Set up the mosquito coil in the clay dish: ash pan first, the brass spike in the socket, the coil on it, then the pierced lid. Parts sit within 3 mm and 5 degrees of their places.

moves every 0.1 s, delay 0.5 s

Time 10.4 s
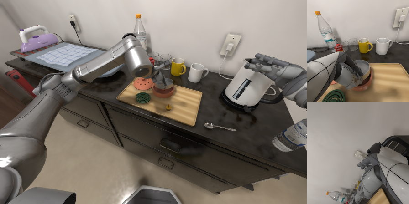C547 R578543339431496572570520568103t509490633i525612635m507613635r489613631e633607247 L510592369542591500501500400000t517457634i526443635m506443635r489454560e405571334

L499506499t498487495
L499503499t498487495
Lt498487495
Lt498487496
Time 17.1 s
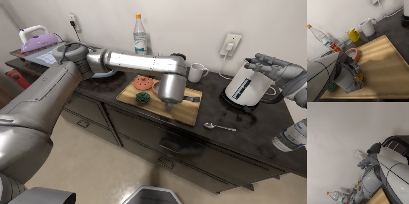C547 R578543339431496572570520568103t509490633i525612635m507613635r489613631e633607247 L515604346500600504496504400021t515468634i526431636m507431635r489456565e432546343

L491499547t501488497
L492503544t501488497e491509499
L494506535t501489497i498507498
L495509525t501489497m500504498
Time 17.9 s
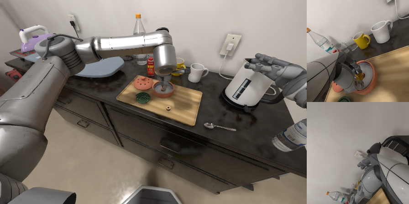C547 R578543339431497572570520568103t509490633i525612635m507613635r489613631e633607247 L511597376500600503496503400021t515468634i526431636m507432635r489453560e423541342

Lt501489497
Lt501489497
Lt501489497
Lt500489497
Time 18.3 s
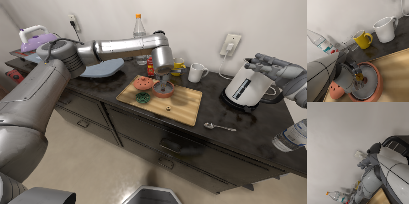C547 R578543339431496572570520568103t509490633i525612635m507613635r489613631e633607247 L511601381500600503496503400021t515468634i525431636m507432635r489453560e423544342

Lt500489497i499508498
Lt500489497
Lt500489497
L500501499501500499500t500489497
L500503499503500499500t500489497
L499504499t500489497
L499504499t500489497
Lt500489497
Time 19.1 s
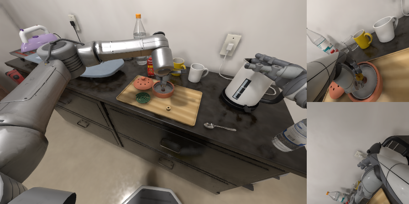C547 R578543339431496572570520568103t509490633i525612635m507613635r489613631e633607247 L511601381500600504496504400021t515468634i526431636m507432635r489453560e423544342

Lt500489497
Lt500489497
Lt500489497m500503499
Lt500489497
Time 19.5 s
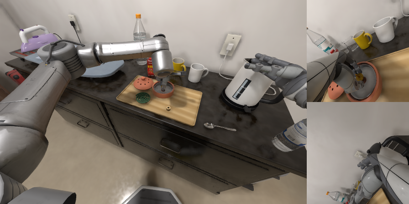C547 R578543339431496572570520568103t509490633i525612635m507613635r489613631e633607247 L511602381501600506496506400021t515468634i526431636m507432635r489453560e422545342

L499500499t500489497
Lt500489497
L499499499t500489497
L499499499t500489497
L499501499t500489497
L499504499501500500500t500489497
L499504500t500489497
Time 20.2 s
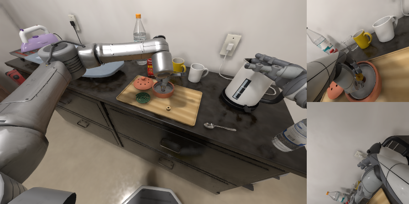C547 R578543339431496572570520568103t509490633i525612635m507613635r489613631e633607247 L511603381501600506496506400021t515468634i526431636m507432635r489453560e423545342

L499504499t500492498i499506498
Lt500497500i500502500m500501500
Lt500501500i500499500m500499500
hold
Lt500501500i500499500m500499500
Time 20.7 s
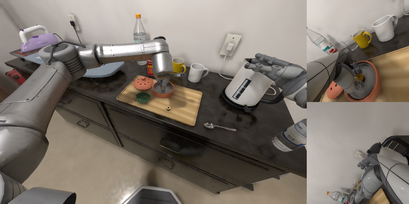C547 R578543339431496572570520568103t509490633i525612635m507613635r489613631e633607247 L511604381501600507496507400021t515468634i526431636m507432635r489453560e423546342

Lt500501500i500499500m500499500
Lt499503500i500497500m500497500
Lt499506500i500494500m500495500r500501503
Lt499506500i500496500r500503506
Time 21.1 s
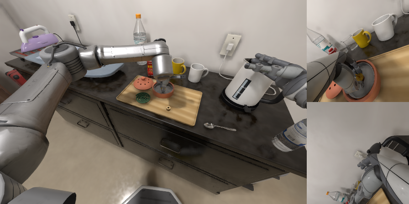C547 R578543339431496572570520568103t509490633i525612635m507613635r489613631e633607247 L511605381501600507496507400022t515469635i526430636m507431635r489453560e423546342

Lt499505500r500503507
Lr500502507
hold
Lr500500503
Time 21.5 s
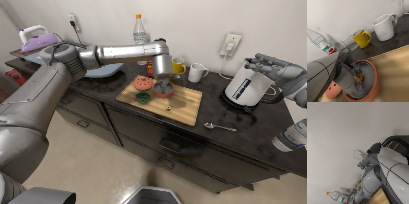C547 R578543339431496572570520568103t509490633i525612635m507613635r489613631e633607247 L511605381501600507496507400025t515470634i526428636m507429635r489453560e423547342

hold
hold
L499498500t500501500
L498495499
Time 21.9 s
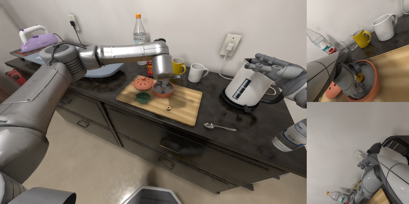C547 R578543339431496572570520568103t509490633i525612635m507613635r489613631e633607247 L511605381501600507496507400034t514475634i526424636m507425635r489457568e423546342

L498490499t500499500
L497486498500501500500t500498500
L493485494500502500500
L487485490499503500500t500501500i500498499m500498500
L480486487499504500500t499505500i500495499m500494500
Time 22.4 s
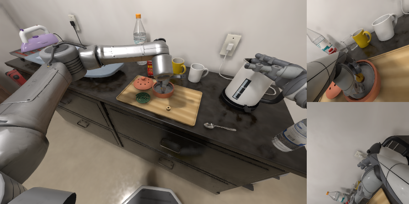C547 R578543339431496572570520568103t509490633i525612635m507613635r489613631e633607247 L511605381501600507496507400035t514476634i526424636m507425635r489457571e423546342

L476488484498505500500t499508500i500492500m500491500
L474490483498505500500t498510500i500490500m500490500
L474493483498506501500t498510500i500489500m500489500
L474495483498506501500t498511500i500489500m500489500
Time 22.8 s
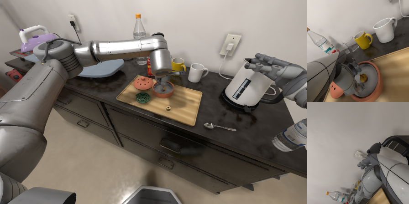C547 R578543339431496572570520568103t509490633i525612635m507613635r489613631e633607247 L509600379501600507494507400034t514475634i526424636m507425635r489457571e421543342

L475497483498505500500t498511500i500489500m500489500
L477499485498505500500t498511500i500489500m500489500
L479501487498504501500t498511500i500489500m500489500
L483503489499503500500t499508500i500492500m500491500
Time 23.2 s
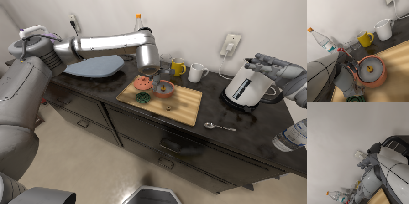C547 R578543339431496572570520568103t509490633i525612635m507613635r489613631e633607247 L499595373501600505487505401053t513484634i526414635m507414635r489457571e409540339

L486505490499502500500m500495500
L489506492499502500500
L493506495
L496504498
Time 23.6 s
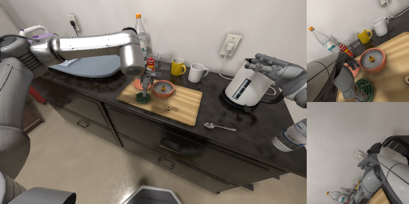C547 R578543339431496572570520568103t509490633i525612635m507613635r489613631e633607247 L489595366500600502479502402082t511498634i526400636m507400636r489457571e397538333

L498503499
hold
hold
hold
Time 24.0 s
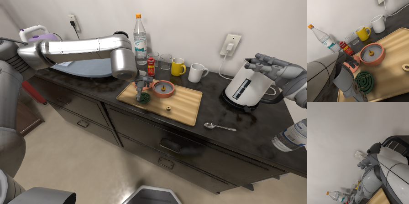C547 R578543339431496572570520568103t509490633i525612635m507613635r489613631e633607247 L484597363501600501476501403095t510504634i526394635m507393636r489457571e390539330

hold
hold
L500504501500501500500
L501510502
